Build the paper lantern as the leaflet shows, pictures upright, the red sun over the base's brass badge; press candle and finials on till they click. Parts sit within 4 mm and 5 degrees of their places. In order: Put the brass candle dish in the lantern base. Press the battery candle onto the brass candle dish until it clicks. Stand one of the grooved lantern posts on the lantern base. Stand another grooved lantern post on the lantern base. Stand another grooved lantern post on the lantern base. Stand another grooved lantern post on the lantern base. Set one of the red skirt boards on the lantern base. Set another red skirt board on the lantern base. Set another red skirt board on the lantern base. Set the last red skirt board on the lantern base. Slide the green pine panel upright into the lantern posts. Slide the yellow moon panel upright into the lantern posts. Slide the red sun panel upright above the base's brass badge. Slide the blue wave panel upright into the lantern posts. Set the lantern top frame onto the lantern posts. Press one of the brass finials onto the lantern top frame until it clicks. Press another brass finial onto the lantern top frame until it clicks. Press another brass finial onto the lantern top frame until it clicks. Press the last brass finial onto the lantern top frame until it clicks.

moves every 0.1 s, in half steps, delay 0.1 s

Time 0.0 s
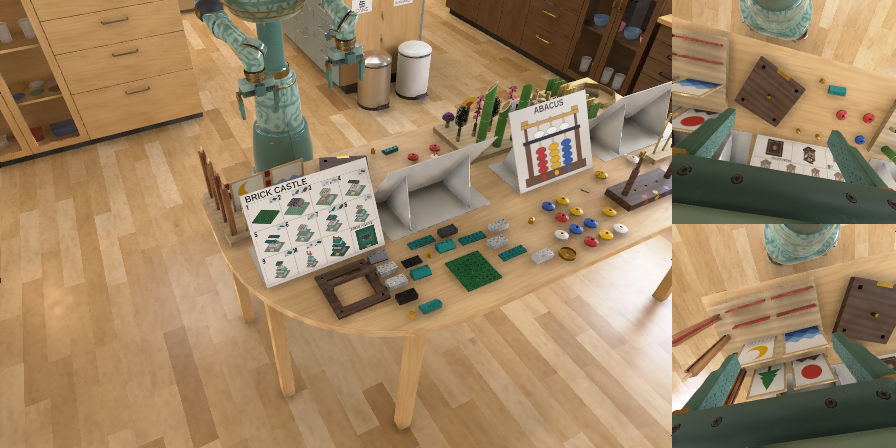C543 R430723623500600499590501544110e389657682 L504713653500600500590500544110e489654724

hold
Le520500504
Le551500509
L500498500e570496509
Le578490507
L498500501e580482502
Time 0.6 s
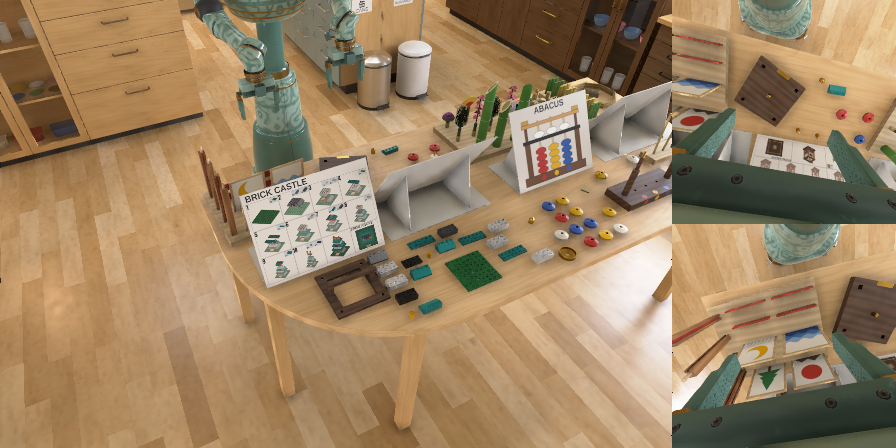C543 R430723623500600499590501544110e389657682 L504712653501600500590499544110e502654725

Le580476495
L499500503e577472490
Le575466485
Le571460479
Le564454476
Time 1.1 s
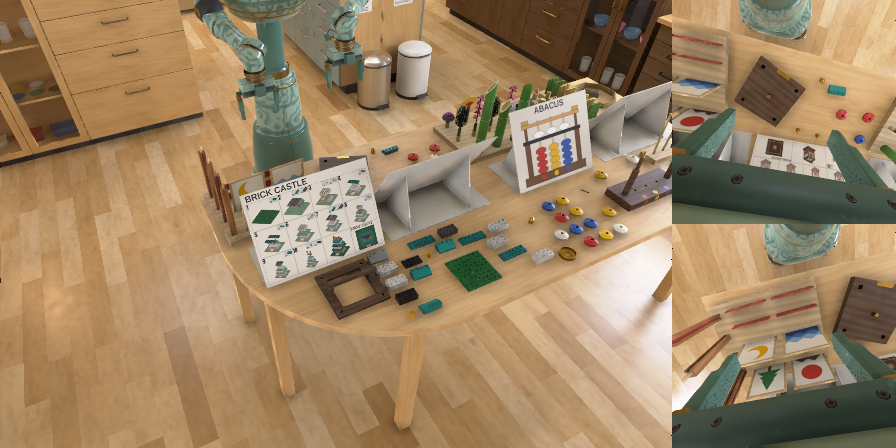C543 R430723623500600499590501544110e389657682 L504713653501600500590499545110e522645722

L499500503e558452471
Le551450469
Le543448465
L501498502e538444463
Le532444461
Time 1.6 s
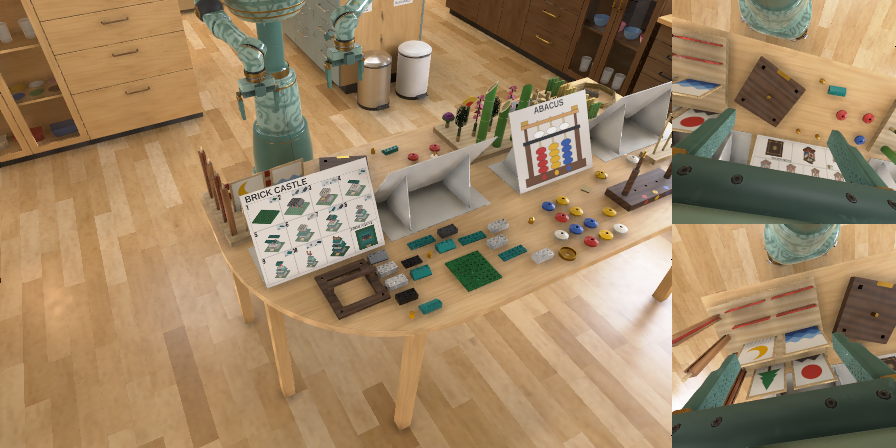C543 R430723623500600499590501544110e389656681 L504713653501600499589499545110e535632714

L501498502503502501500e525444459
Le517444455
Le511442455
L501498502e505450463
L503500501500498500500e502474480
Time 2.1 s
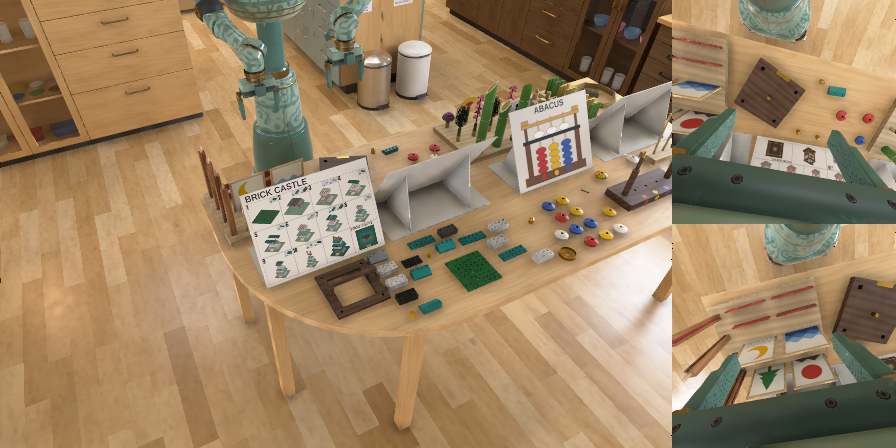C543 R430723623500600499590501544110e389656682 L504713653501600500590499544110e539617702

hold
hold
hold
hold
R500498500e481498487
Re457496465
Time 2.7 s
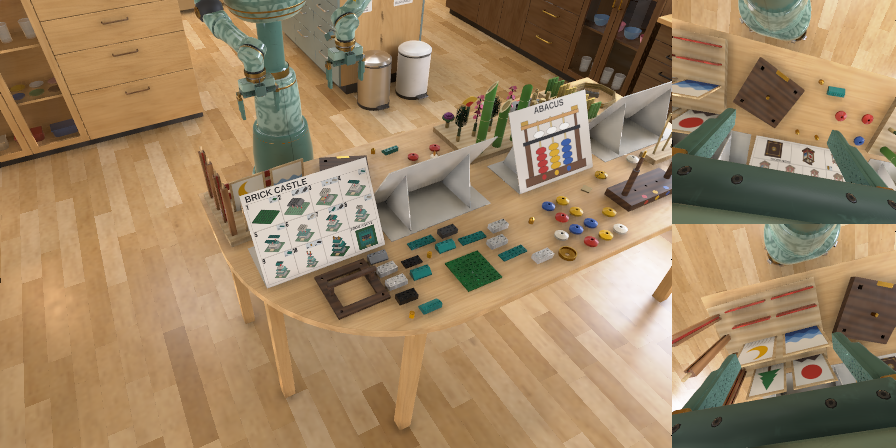C543 R430723623500600499590501544110e388657680 L505713653501600500589500545110e539617702

R499498498e446492450 L498498501
Re446486444
Re450480440
R499498498e455474439
R499498498500500500500e461470437
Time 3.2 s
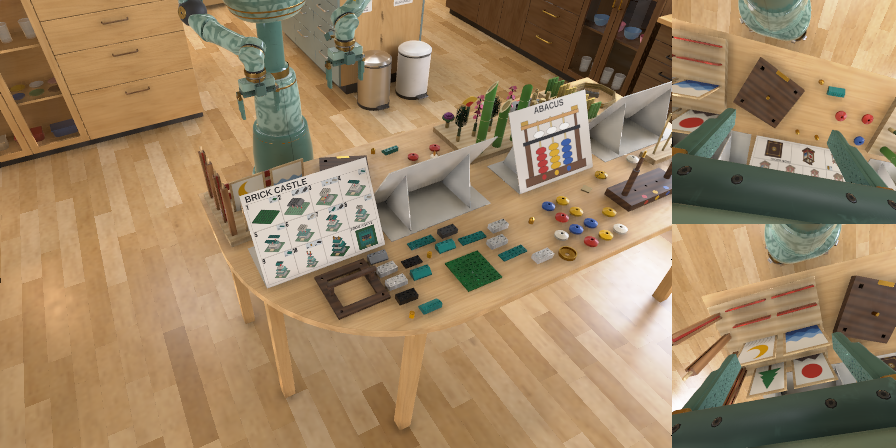C543 R430723623499600499590501544110e375652666 L504712653501600500589500545110e539617702

Re467466437
Re474462437
Re481460439
R499498498e488458441
R501498497499500498500e494454441
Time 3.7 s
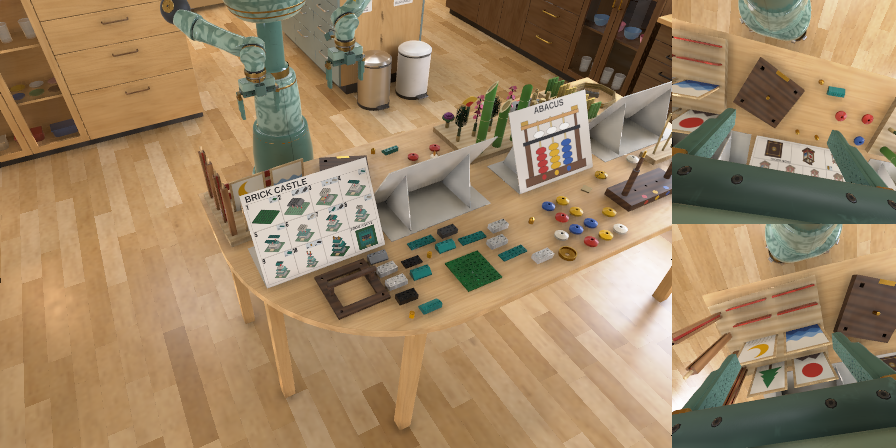C543 R430723623499600499590501544110e369643649 L504713653501600500589500545110e539617702

Re501454445
Re506454448
R500496500e511454450
Re516452453
Re524452457
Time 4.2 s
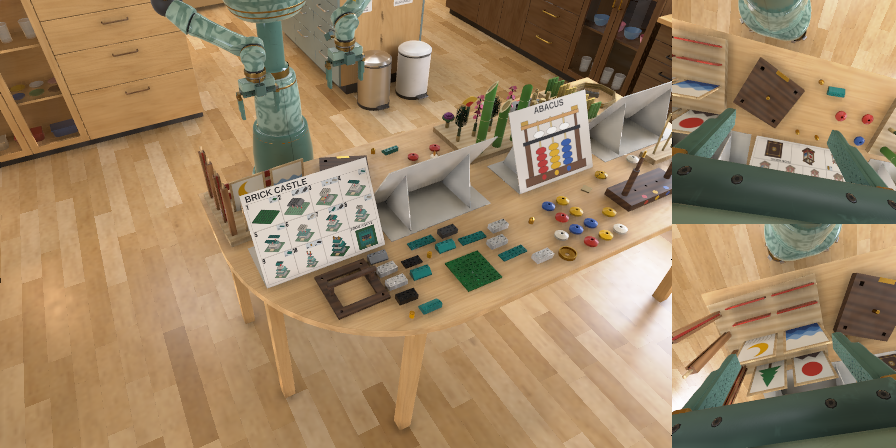C543 R430723623500600499590501544110e371630636 L504713653501600500589500545110e539617702

R500498500e528452462
R502498499e533452464
R502498499e533456471
Re520474483
hold
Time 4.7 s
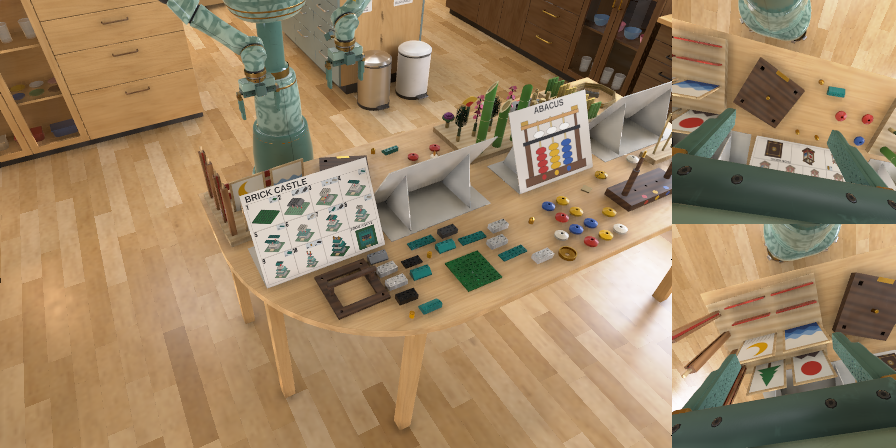C543 R430723623500600499590501544110e378619628 L504712653501600500589500545110e539617702

hold
R498498501
hold
R499492498500508500500 L508492504
R498478494500526500500 L521476508
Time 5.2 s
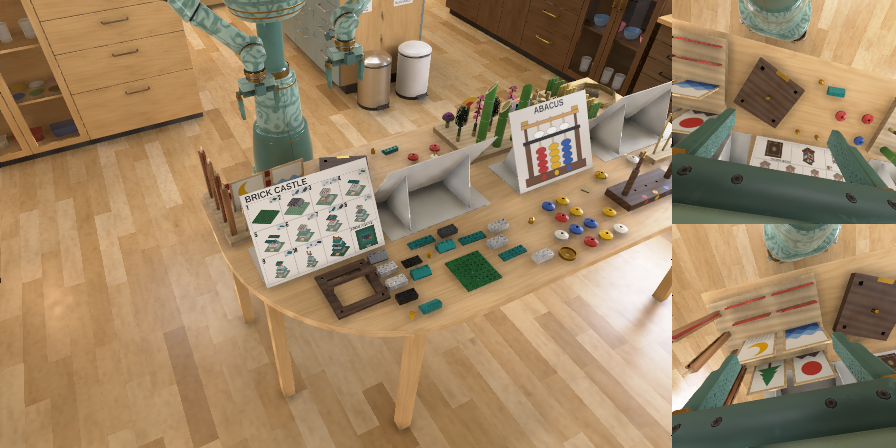C543 R430723623500600499590501543110e377619627 L504712653501600500589500545110e539616702

R498462488500544500500 L538458513
R497450484500558500500 L550446518500502500500
R496444482499564498500 L554442518
R495444483501566497500 L552444519
R494444481502568499500e483464486 L543450518
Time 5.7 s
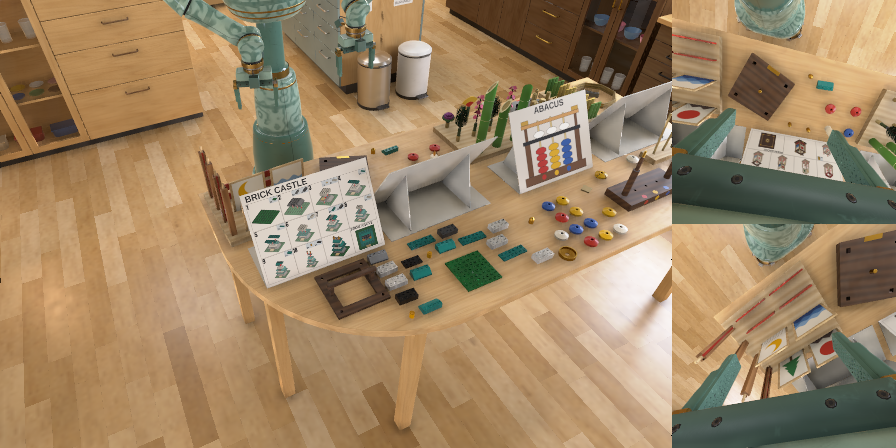C543 R429711619500600499600500497110e371612624 L516700657501600499590500544110e551606710

R494446481502566499500 L531464511501500502500
R496446480500566500500 L521478506
R496446482500564500500
R497452484502554499500 L501498502502500499500
R497466490502540499500
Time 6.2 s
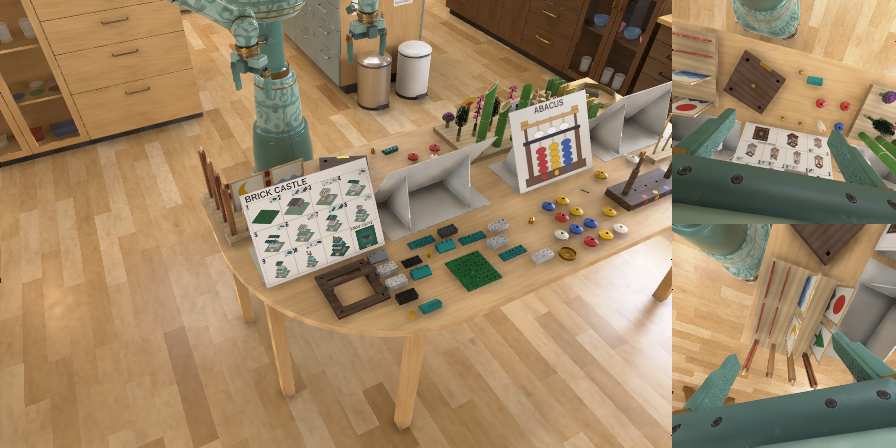C543 R428696614500600500580500440110e367603622 L522693659500600500590500544110e554603714

R496482495500524500500
R499492498
hold
hold
hold
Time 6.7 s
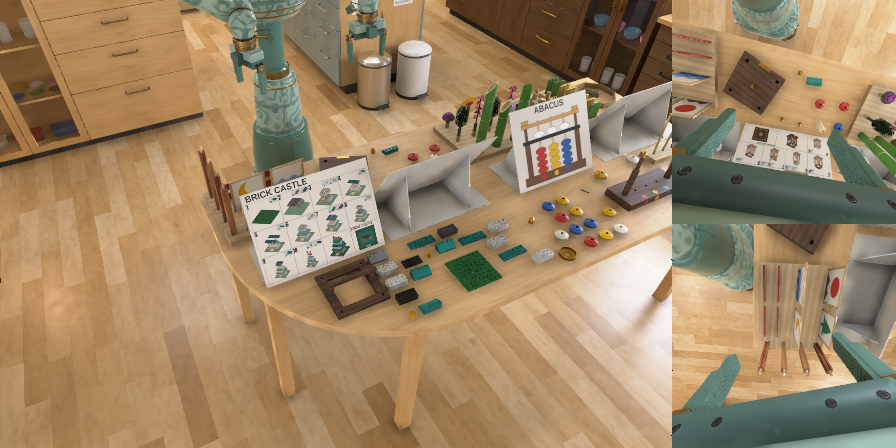C543 R428693613500600500570500428110e366602622 L522693659500600500590500544110e554603714

hold
B499497502
B498494505
B497492508
B496489510
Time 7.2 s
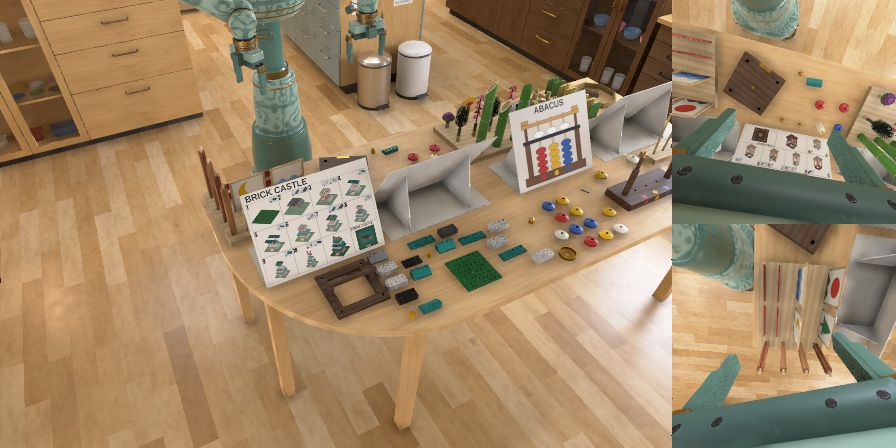C543 R427693613500600500571500430110e365602620 L521693660500600500589500545110e552603715

B495486513
B494484515
B493481518
B492478521
B491475523
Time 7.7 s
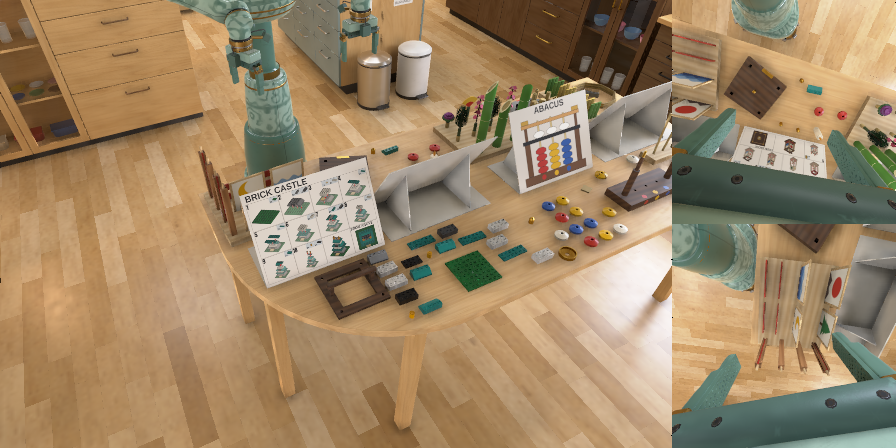C543 R425693611500600500575500434110e362602615 L515693665500600500586500551110e542603721

B490473524
B490471527
B489468529
B488466531
B487464533
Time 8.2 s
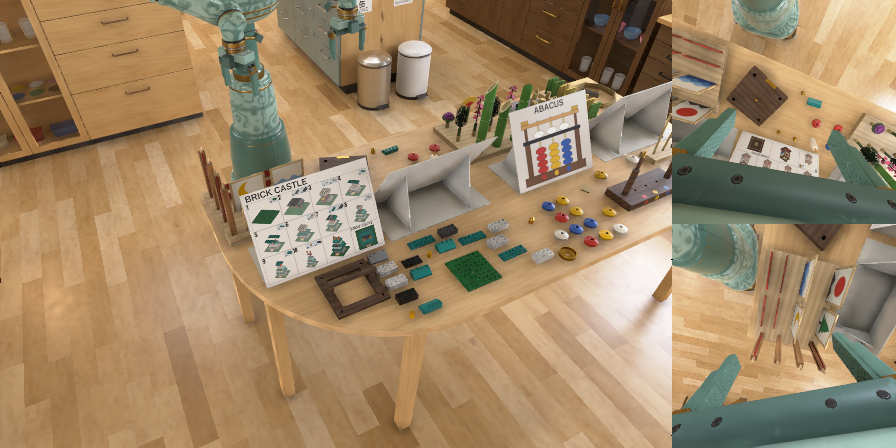C543 R419693609500600500582500442110e357602606 L504693671500600500581500559110e525603730

B487463534
B487460536
B486459537
R499500498 B485458538
B485457539
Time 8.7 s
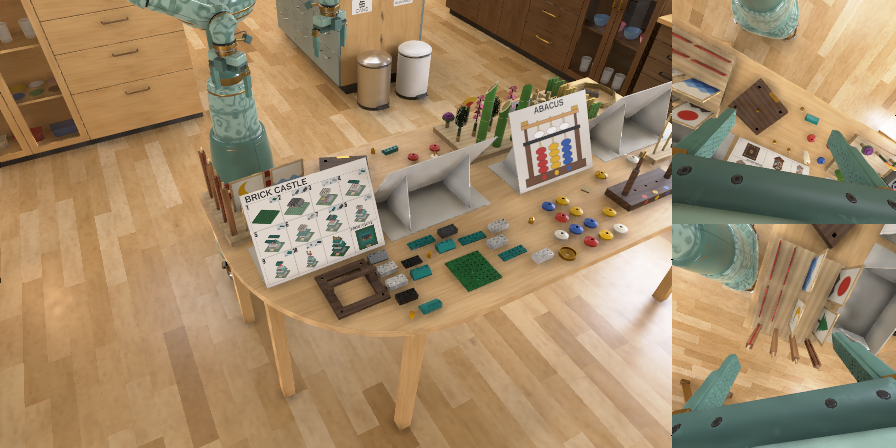C543 R413693604500600500589500454110e351602593 L488693678500600500572500570110e501603739

B486456540
B485454542
B484455542
B484454543
B484452543
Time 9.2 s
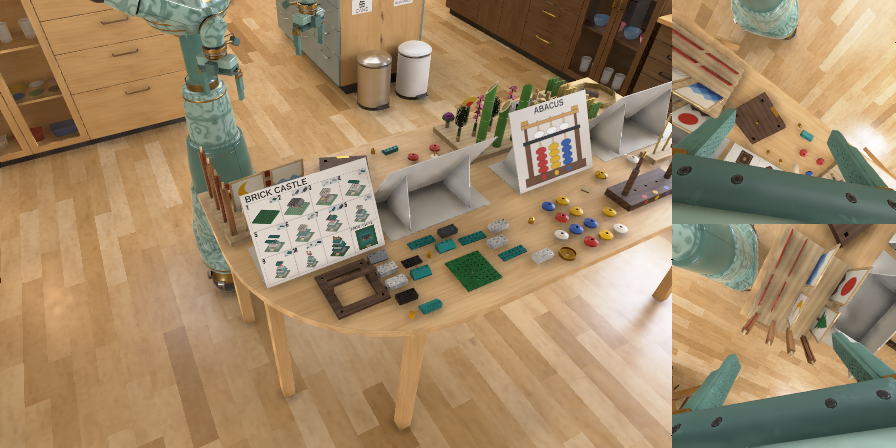C543 R407693599500600500595500468110e348602578 L469693683500600500560500580110e473603746

B484453543
B484454543
B484453543
B485453542
B485454541
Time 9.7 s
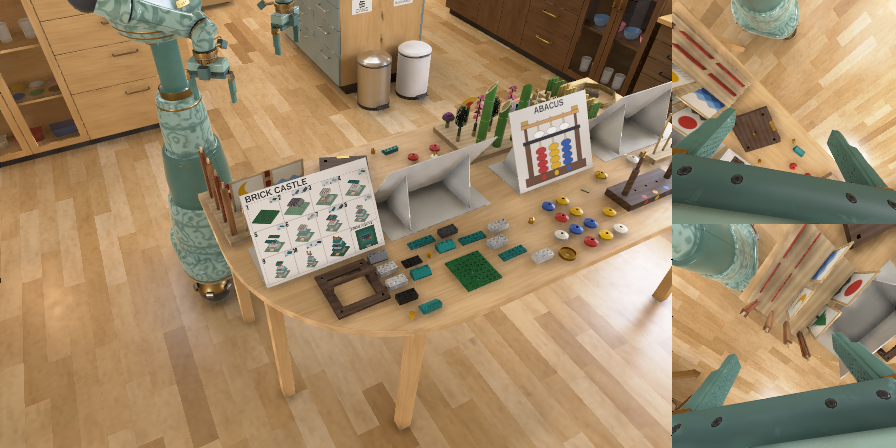C543 R401693592500600500599500484110e346602562 L449693685500600500546500589110e443603747

B484454541
B485456541
B486457540
B486458538
B486460537
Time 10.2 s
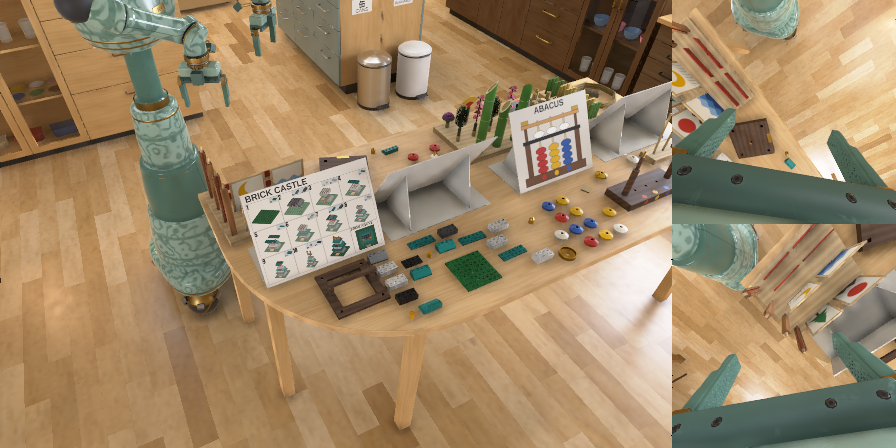C543 R397693584500600500600500501110e348602547 L429693684500600500531500595110e415603745

B486461536
B487462534
B488465532
B488466531
B489468529
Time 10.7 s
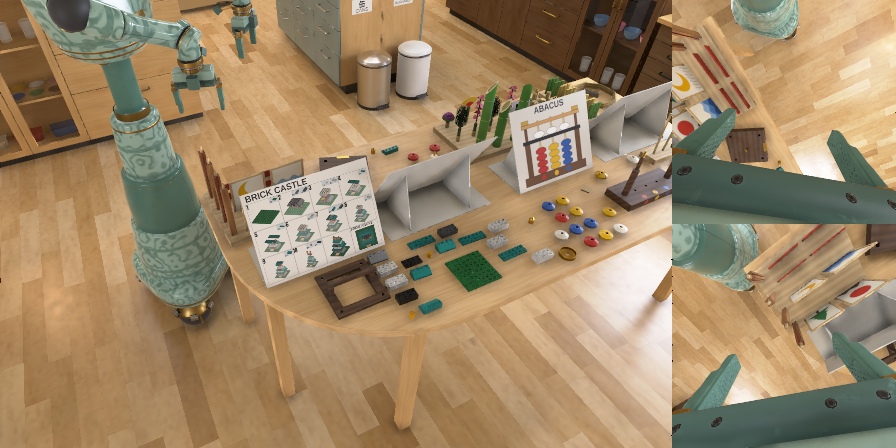C543 R394693577500600500599500513110e350602534 L414693680500600500519500598110e392603739

B490471527
B490473525
B491476522
B492479519
B493481517
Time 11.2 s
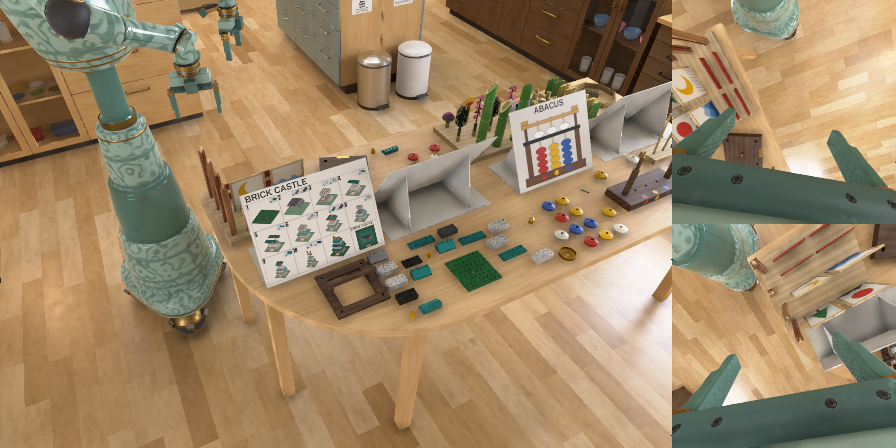C543 R393693573500600500598500521110e353602525 L404693677500600500511500599110e376603733

B494483516
B495486513
B496489510
B497492507
B498495505
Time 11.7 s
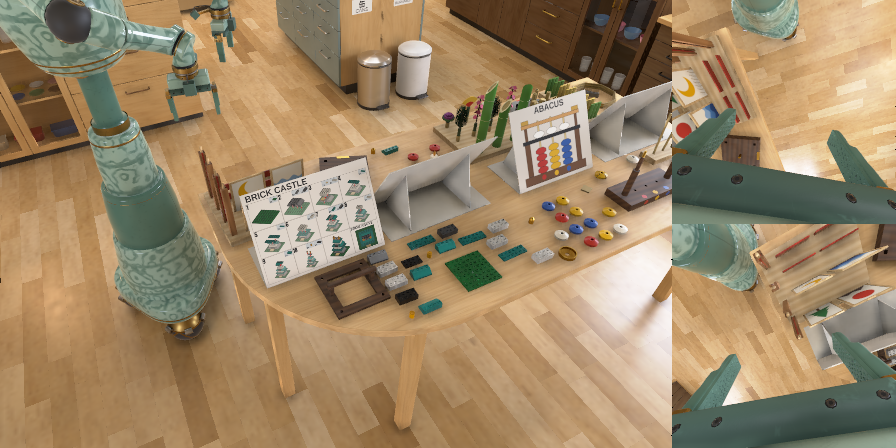C543 R393693570500600500597500525110e355602521 L399693675500600500507500600110e368603730

hold
B500499501
B500498501
B500496502
B499494503
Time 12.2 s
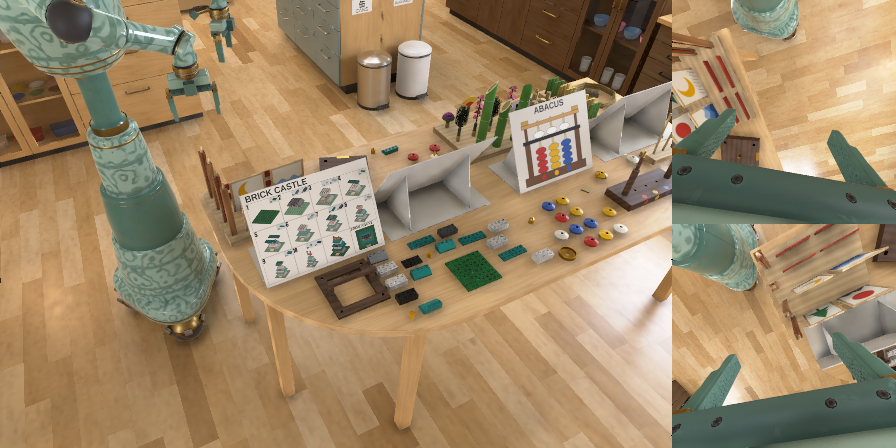C543 R393693570500600500597500526110e355602520 L399693675500600500506500600110e367603729

B499492504
B499490505
B499489506
B499487507
B498485508
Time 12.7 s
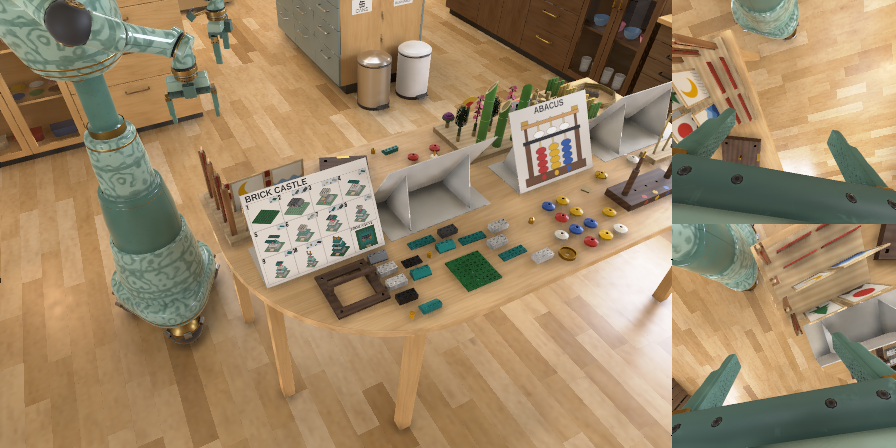C543 R393693566500600500596500528110e357602516 L397693671500600500504500600110e364603725

B498483509
B498482510
B498480511
B498478512
B497476513
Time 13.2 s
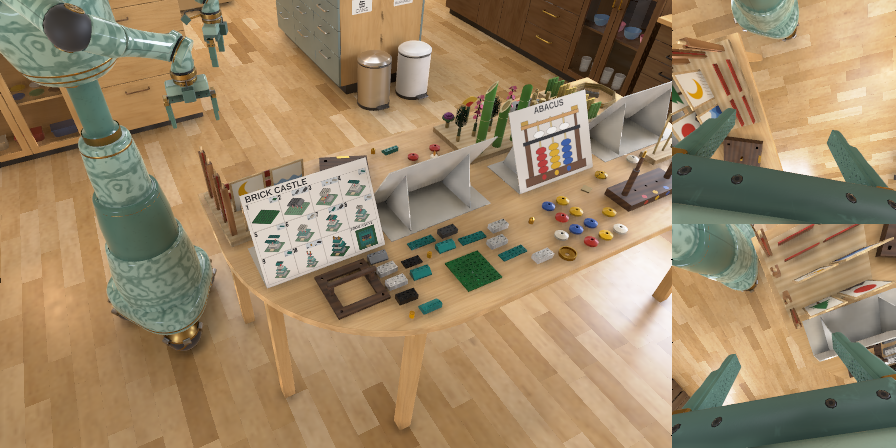C543 R394693560500600500595500532110e359602508 L394693665500600500500500600110e359603717

B497475514
B497473515
B497471516
B497470516
B497469517
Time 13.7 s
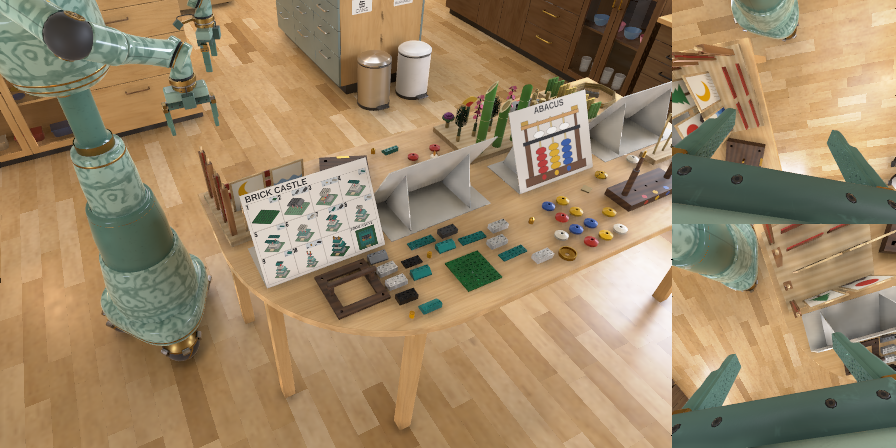C543 R396693551500600500593500537110e364602497 L389693656500600500494500600110e351603706

B497467518
B496465519
B496464520
B496462520
B496461521
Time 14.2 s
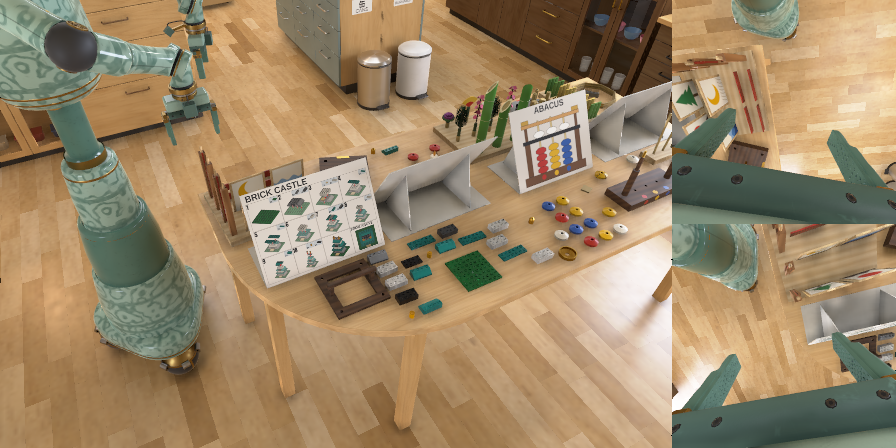C543 R398693538500600500590500544110e370602483 L384693642500600500486500599110e343603691

B496460522
B496459522
B496458523
B496456524
B496455524
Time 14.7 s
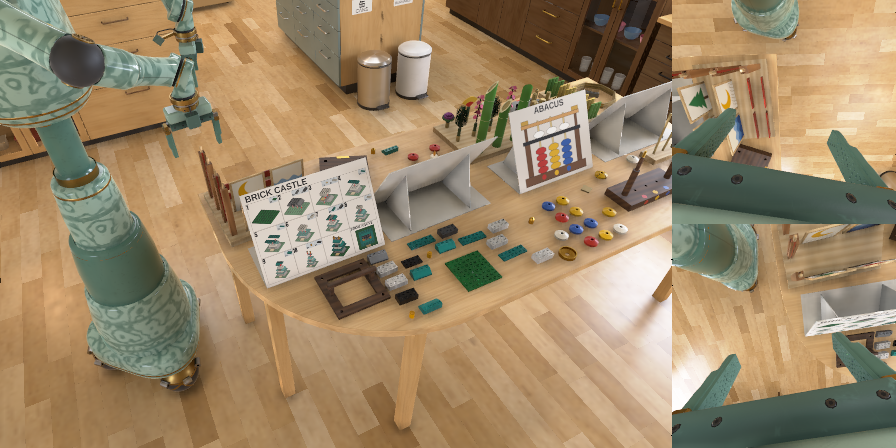C543 R403693526500600500586500551110e380602468 L380693629500600500479500598110e335603672

B496454525
B495453526
B495453526
B495451526
B496450527
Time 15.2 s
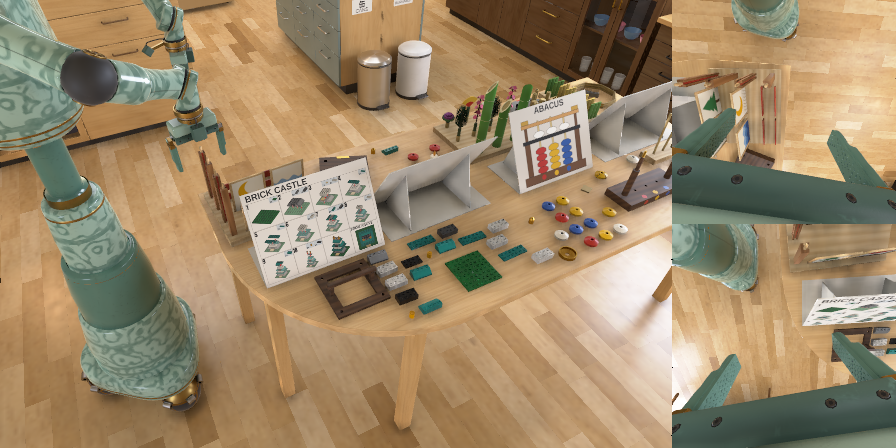C543 R409693511500600500581500559110e391602451 L376693611500600500469500595110e327603650

B496450527
B495450527
B495448528
B495447529
B495447529
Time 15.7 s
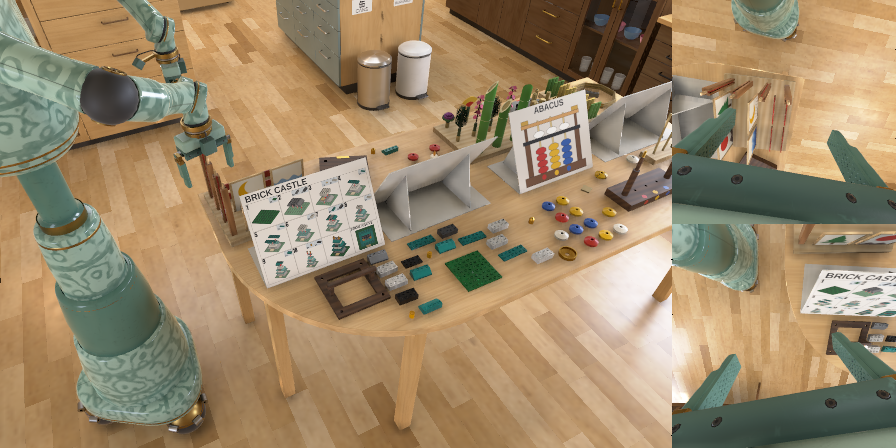C543 R417693496500600500574500567110e406602435 L374693592500600500459500591110e321603626

B495447529
B495446529
B495446529
B495445530
B495447529
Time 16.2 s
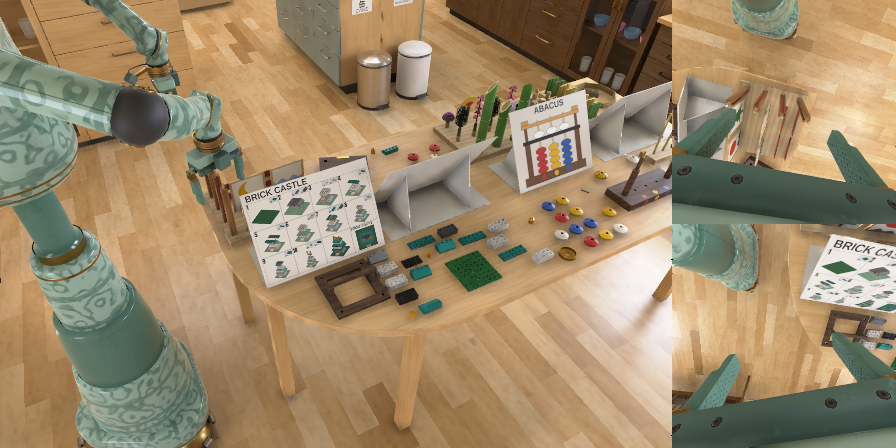C543 R428693481500600500566500575110e423602419 L374693572500600500450500586110e318603600

B495445530
B495445530
B495445530
B495446529
B495445530
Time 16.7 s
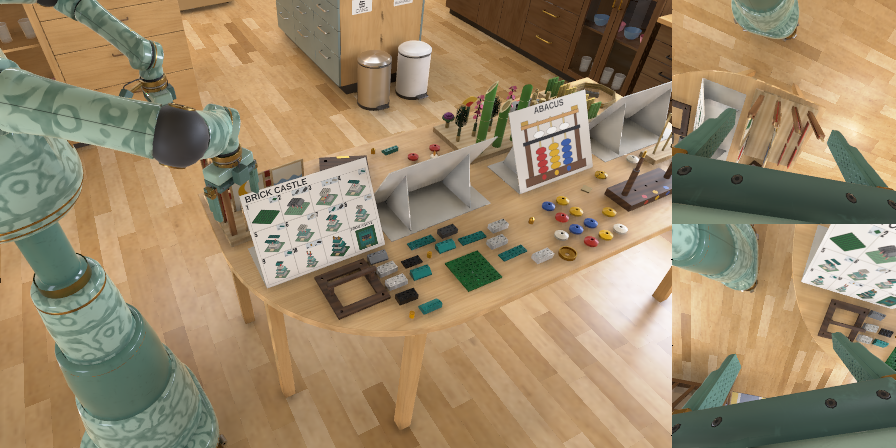C543 R440693467500600500557500582110e443602405 L377693551500600500440500580110e317603573

B495445530
B495446529
B495446529
B495447529
B495447529
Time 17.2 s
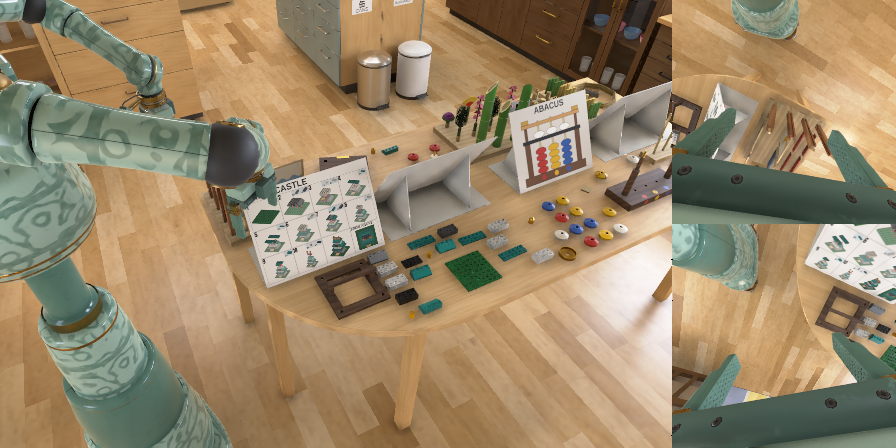C543 R453693455500600500548500588110e463602394 L381693532500600500432500573110e320603546

B495447529
B495448528
B495448528
B495449528
B496451527
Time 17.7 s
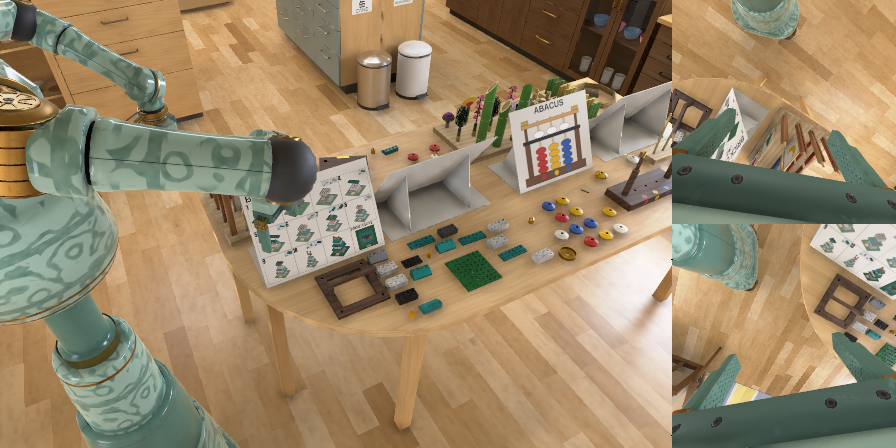C543 R467693445500600500538500592110e484602385 L388693513500600500424500565110e325603521

B496450527
B495451526
B495452526
B496454525
B496454525
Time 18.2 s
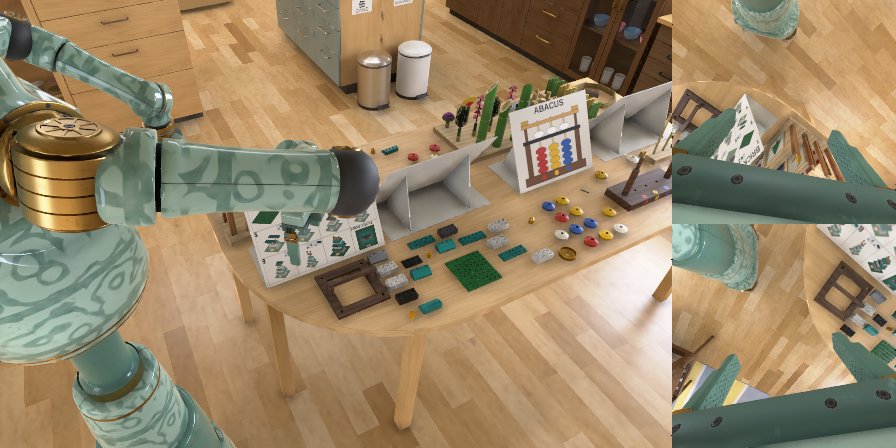C543 R482693436500600500529500596110e504602378 L396693497500600500418500558110e333603499

B495455525
B495457524
B496458523
B496459522
B496459522
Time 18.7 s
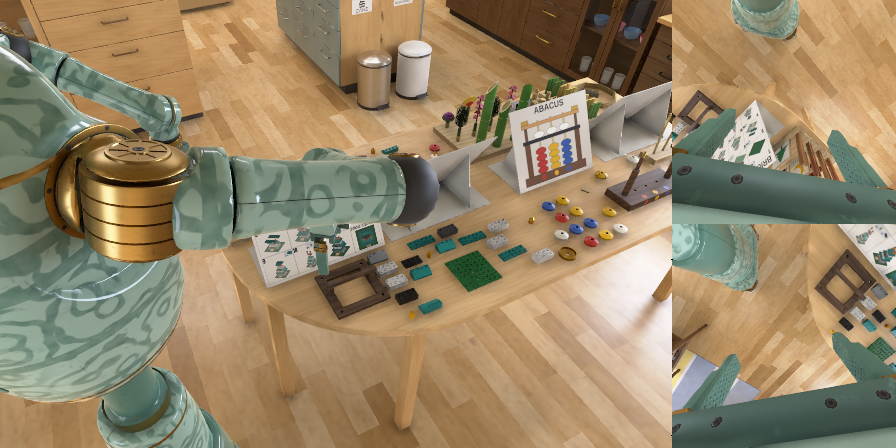C543 R495693431500600500520500598110e522602375 L404693483500600500413500550110e341603479

B496461521
B496463520
B497464519
B497466519
B496467518
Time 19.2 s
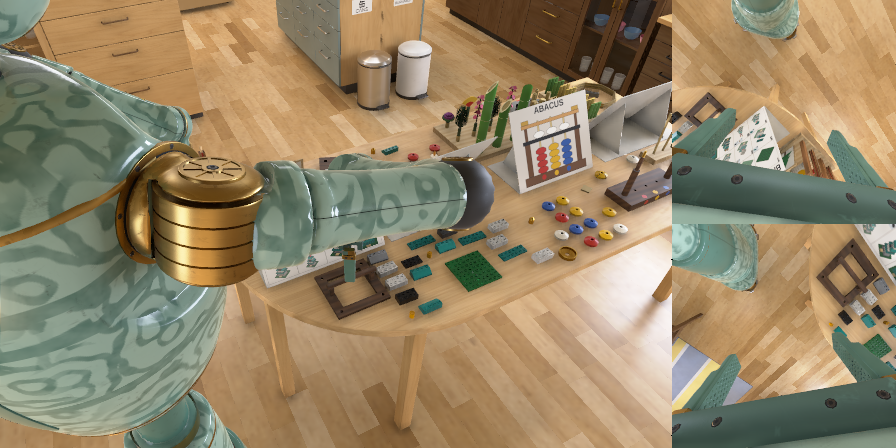C543 R507693426500600500513500599110e538602373 L412693471500600500410500543110e349603463

B497468517
B497470516
B497471516
B497472515
B497475514
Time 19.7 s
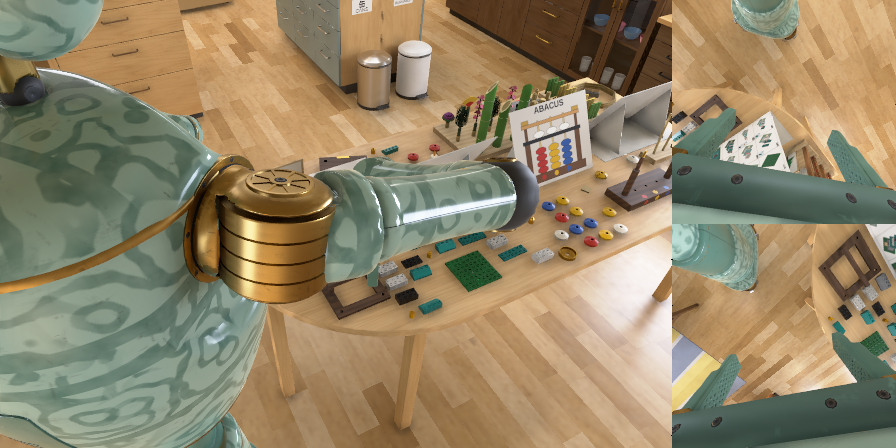C543 R516693424500600500507500600110e551602372 L419693463500600500407500538110e357603450

B497477513
B498478512
B498479511
B498481510
B498483509
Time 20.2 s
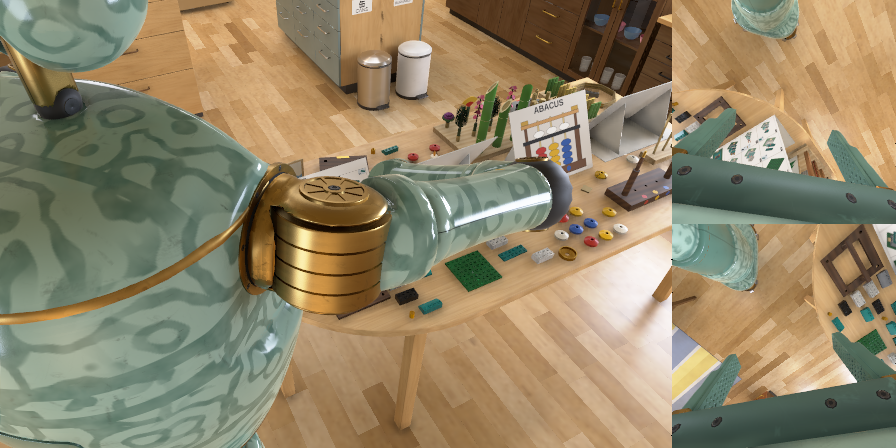C543 R523693422500600500502500600110e560602372 L424693457500600500406500534110e363603442

B498485508
B499487507
B499489506
B499490505
B499492504
